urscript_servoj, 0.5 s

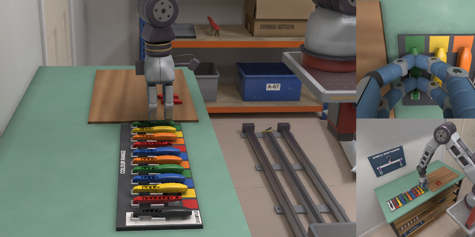R joints -20 40 115 2 27 -74, 732 169 39, -4 1 -100, -2 100 1, 0, tips 19 -6 147, 18 5 145, -18 6 145, -18 -5 145. Torso joints 434. Base. Camera 798 1325 511, -8 -92 -38, -100 8 2
servoj([-0.3420, 0.6968, 2.0024, 0.0405, 0.4755, -1.2829])
rq_move(255)
set_thumb([0.019, -0.006, 0.147])
set_index([0.018, 0.005, 0.145])
set_middle([-0.018, 0.006, 0.145])
set_ring([-0.018, -0.005, 0.145])
set_torso([0.434])
set_base([0.000, 0.000, 0.0000])

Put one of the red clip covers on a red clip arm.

servoj([-0.3434, 0.6734, 2.0099, 0.0347, 0.4945, -1.2770])
set_thumb([0.019, -0.002, 0.145])
set_index([0.018, 0.001, 0.144])
set_middle([-0.018, 0.003, 0.144])
set_ring([-0.018, -0.003, 0.145])
set_base([0.000, 0.000, 0.0003])
